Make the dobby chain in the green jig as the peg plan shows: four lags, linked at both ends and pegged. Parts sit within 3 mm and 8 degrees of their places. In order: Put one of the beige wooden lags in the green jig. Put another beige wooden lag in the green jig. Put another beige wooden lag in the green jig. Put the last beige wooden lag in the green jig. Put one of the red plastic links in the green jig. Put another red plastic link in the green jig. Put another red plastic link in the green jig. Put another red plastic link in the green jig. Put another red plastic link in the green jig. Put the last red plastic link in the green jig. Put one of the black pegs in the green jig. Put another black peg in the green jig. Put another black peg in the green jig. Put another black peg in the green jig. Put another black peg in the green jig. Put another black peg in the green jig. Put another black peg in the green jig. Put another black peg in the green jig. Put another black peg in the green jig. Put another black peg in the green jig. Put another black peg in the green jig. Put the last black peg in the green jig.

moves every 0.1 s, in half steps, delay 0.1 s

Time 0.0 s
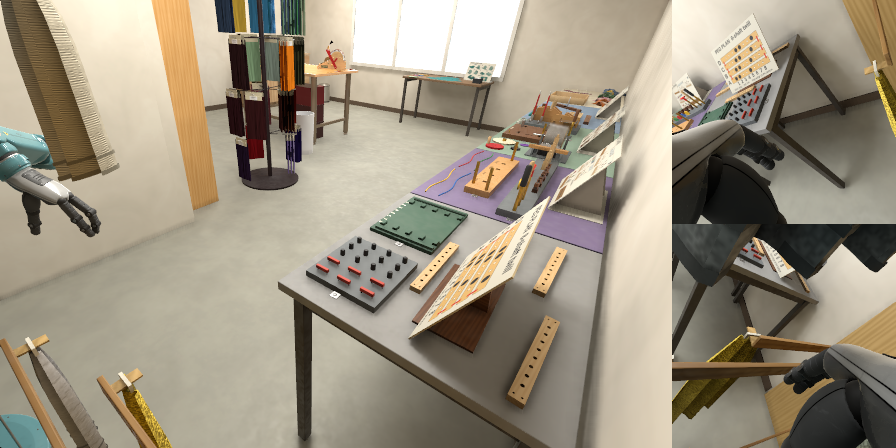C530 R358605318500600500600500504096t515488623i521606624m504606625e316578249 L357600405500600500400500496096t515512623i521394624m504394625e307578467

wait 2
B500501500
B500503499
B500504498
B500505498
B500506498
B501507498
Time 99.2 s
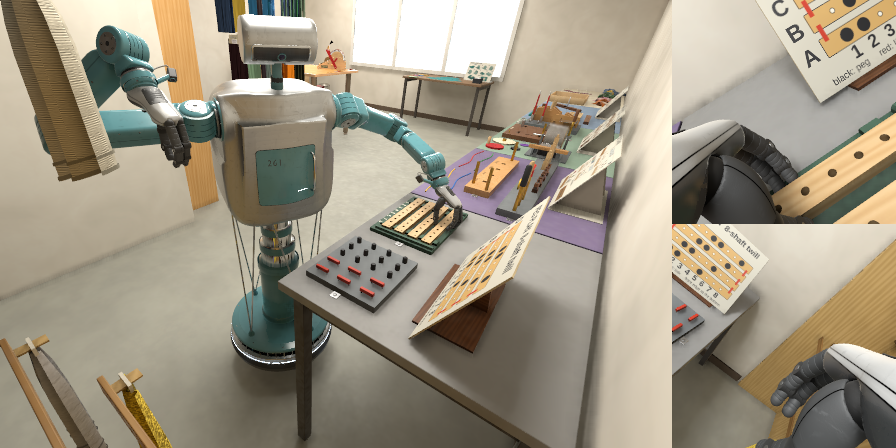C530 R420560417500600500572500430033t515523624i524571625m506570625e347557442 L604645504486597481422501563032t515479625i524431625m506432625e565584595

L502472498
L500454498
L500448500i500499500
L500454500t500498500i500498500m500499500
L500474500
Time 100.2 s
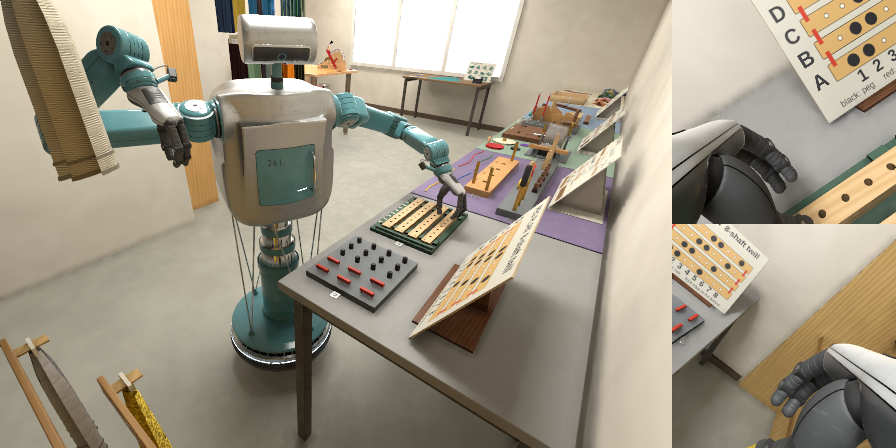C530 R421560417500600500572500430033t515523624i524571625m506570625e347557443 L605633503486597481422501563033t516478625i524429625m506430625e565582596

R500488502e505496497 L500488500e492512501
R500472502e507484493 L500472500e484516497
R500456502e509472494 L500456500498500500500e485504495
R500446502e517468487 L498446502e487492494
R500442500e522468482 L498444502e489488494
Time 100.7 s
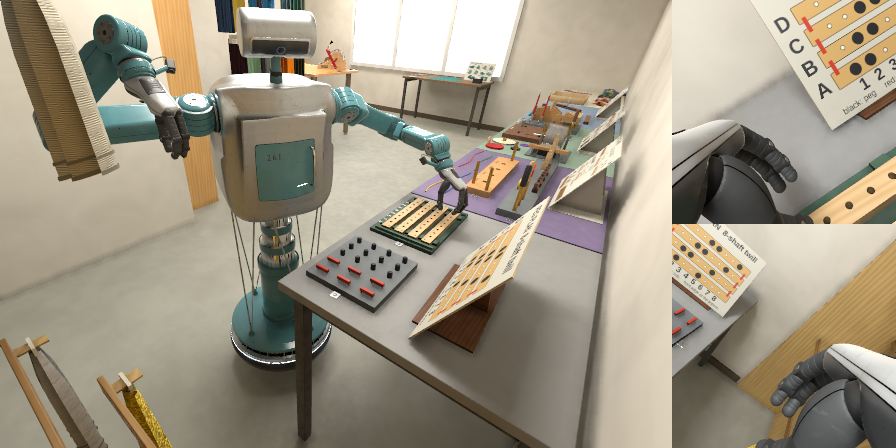C530 R420553417500600500572500430033t515523624i524571625m506570625e350552440 L605626504486597480422502563033t516478625i524429625m506429626e562583595

R500450498e514466490 L500450498e493482493
R500460498e506466499 L500460500e495478493
R500464500e504466501 L500462500e493480493
R502470498e499466506 L500470500e492484490
Re495478507 L502486500502500500500e492496490
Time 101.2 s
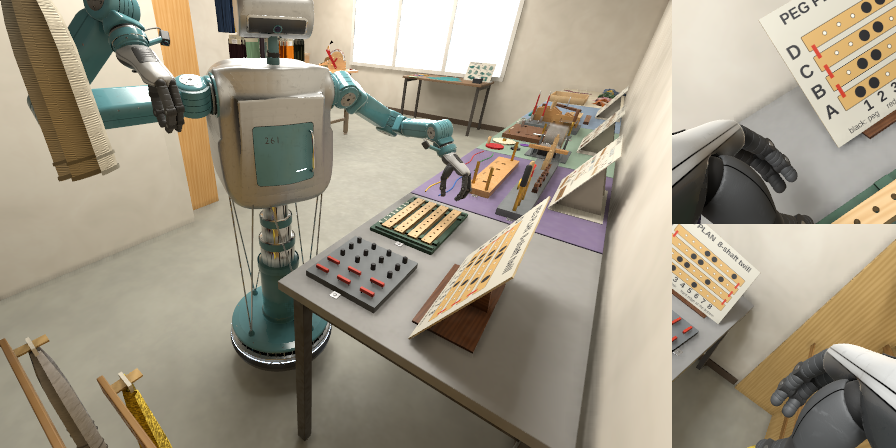C530 R420541417500600500572500430033t515523624i524571625m506570625e352544439 L605615503486597480422501563033t516478625i524429625m506429626e561579593

L500500500e493506493
hold
hold
hold
L493500493500504498500t500497500i500502500m500503500
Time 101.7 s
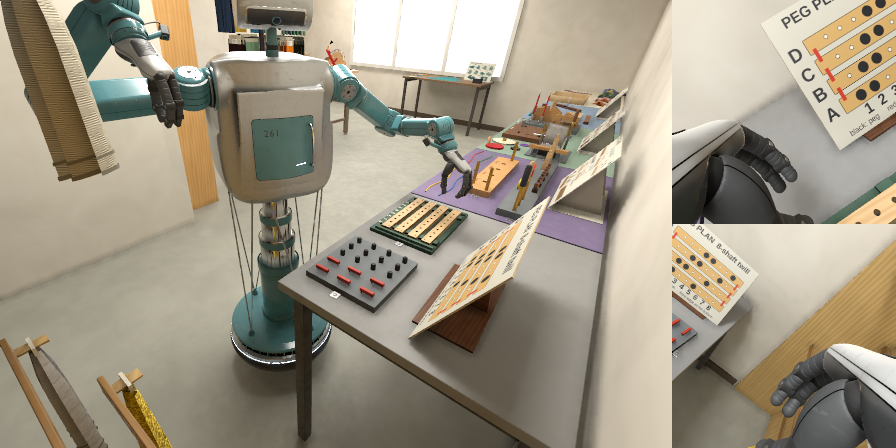C530 R421540417500600500572500430033t515523624i524571625m506570625e351541440 L605613503486597481422501563033t516478625i524429625m506429626e560579592

L485504481500510498500t500494500i500505500m500506500
L474508465500518498500i500505500
L462512451499526496500t500495499i500503500m500503499
L450516440499532494500t499499500i500502500
L445518433501536494500i500501500
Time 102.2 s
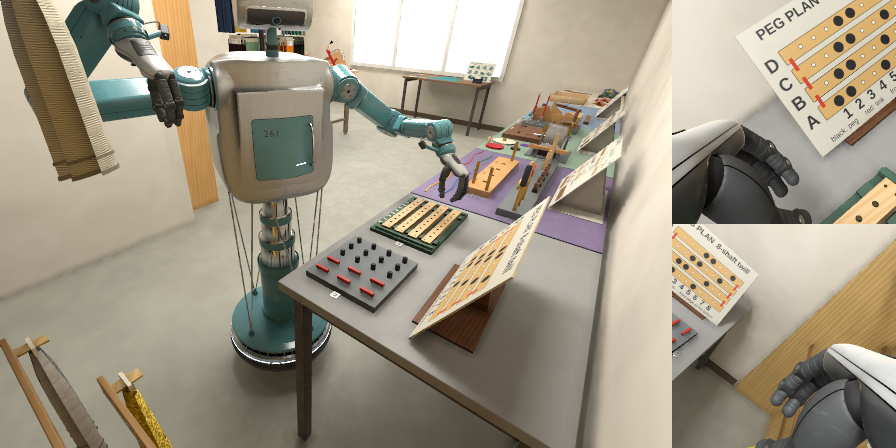C530 R421540417500600500572500430033t515523624i524571625m506570625e351541440 L598615495486598483433503574021t516471624i524434625m506435625e563578588

L443518431501538494500
L443518431499538494500
L441518431499538494500
L441518431499538496500
L443518431501536496500
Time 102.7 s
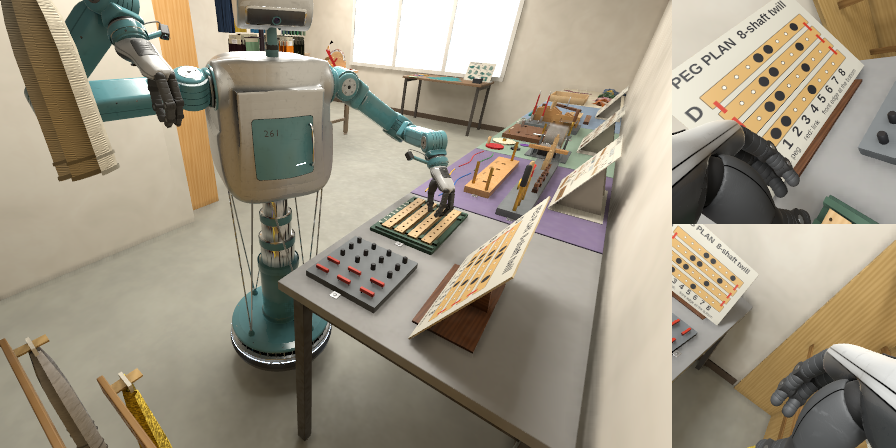C530 R421540417500600500572500430033t515523624i524571625m506570625e351541440 L582620477487599489462505592022t515472625i524435625m506435625e568581574

L443518431501536494500
L443518431499538494500
L441518431499538494500
L441518431501538494500
L441518431501538494500
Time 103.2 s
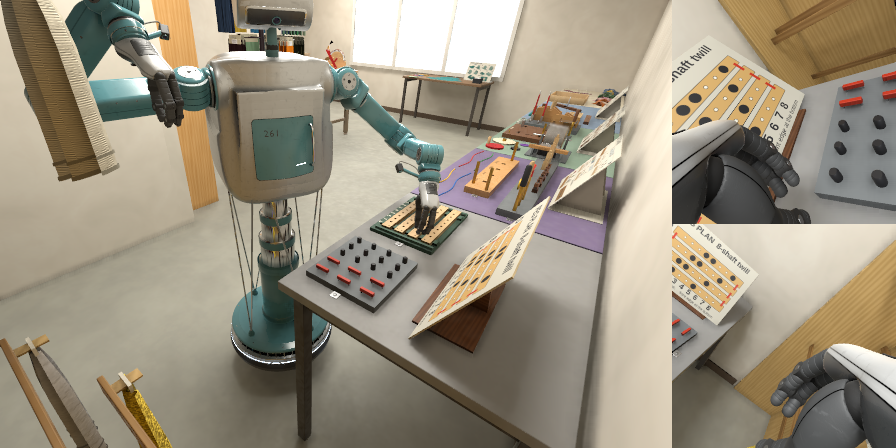C530 R421540417500600500572500430033t515523624i524571625m506570625e351541440 L569625461489599494493506600022t515472625i524435625m506435625e567587559

L443518431499536494500
L443518431499536494500
L443518431501538494500
L441516431501538494500
L441518431499536494500
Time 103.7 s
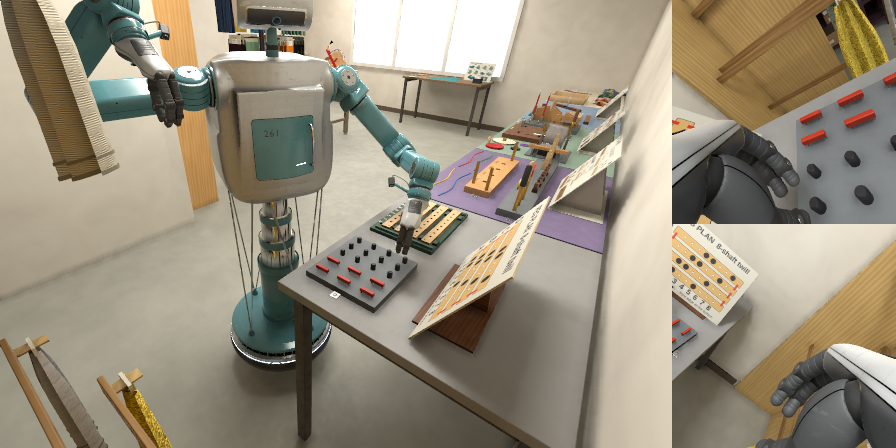C530 R421540417500600500572500430033t515523624i524571625m506570625e351541440 L553630442494600498528504596022t515472625i524435625m506435625e562590537

L443518433499536494500
L448516438499534494500
L453514445501530496500
L464510461501522496500
L478506476498512498500
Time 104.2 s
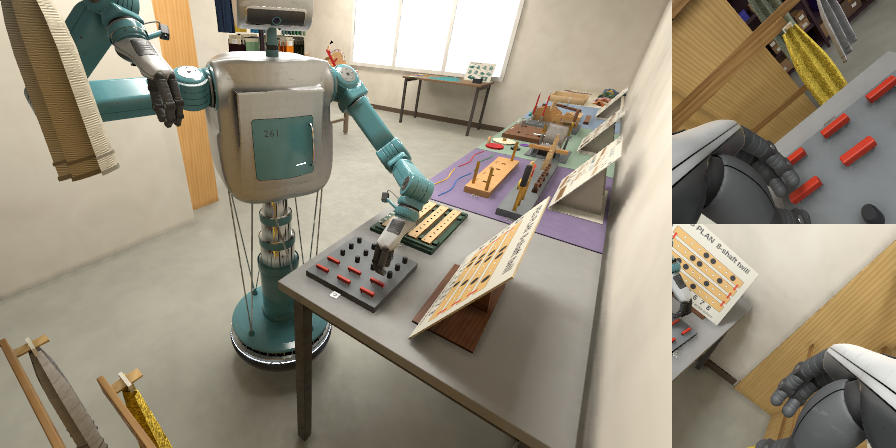C530 R421540417500600500572500430033t515523624i524571625m506570625e351541440 L538635424499600500559501581022t515472625i524435625m506435625e552586512

L492502490498506498500
L498500498
L500500500500500500500
hold
L500502500
L500514500
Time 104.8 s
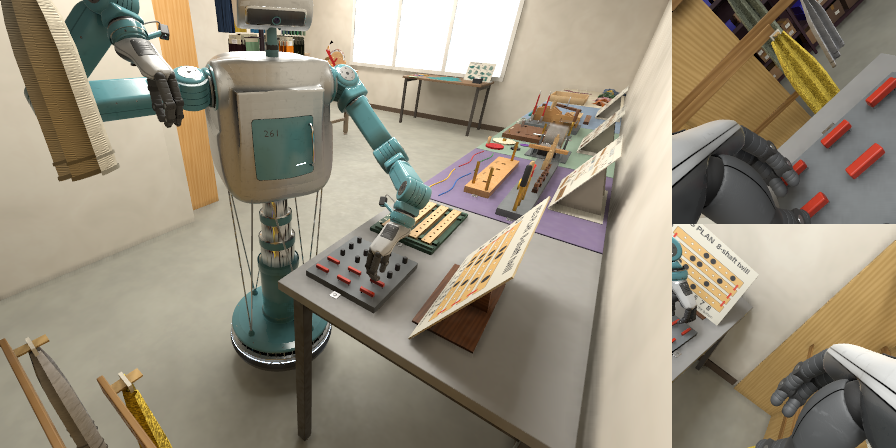C530 R421540417500600500572500430033t515523624i524571625m506570625e351541440 L536636422500600500562500579022t515472625i524435625m506435625e551586510

L500530500
L500536500
L502534500
L502520500500498500500
hold
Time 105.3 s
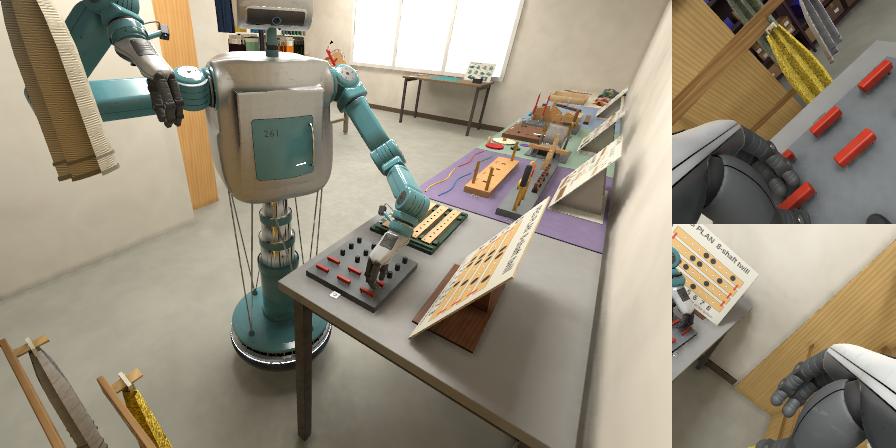C530 R421540417500600500572500430033t515523624i524571625m506570625e351541440 L536643422500600500562500579022t515472625i524435625m506435625e548587510

L500500500
Lt500496500i500503500m500502501
Lt500494500i500505500m500504501
Lt500494500i500505500m500505500
Lt500494500i500506500m500506500
Lt500495500i500506500m500506500
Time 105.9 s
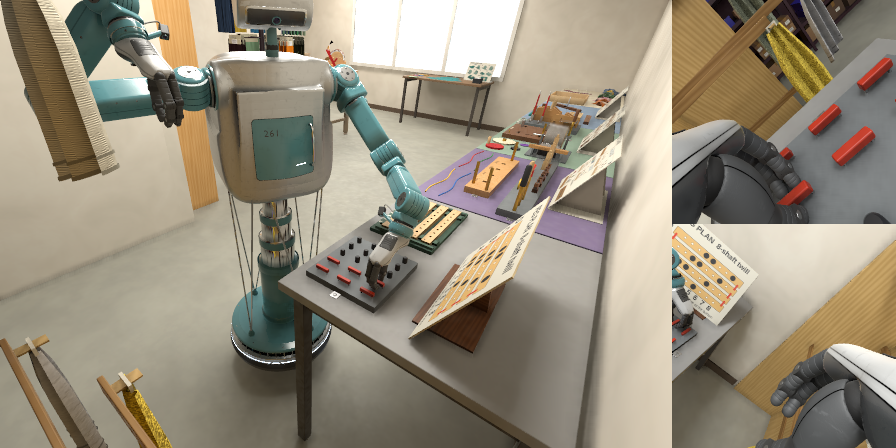C530 R421540417500600500572500430033t515523624i524571625m506570625e351541440 L536643422500600500561500579012t515466625i524440626m506439625e548588510

Lt500495500i500506500m500505500
Lt500498499i500502499m500501499
Lt501493497i499503498m500502498
Lt501488496i499505498m500504498
Lt501487496i499506498m500505498
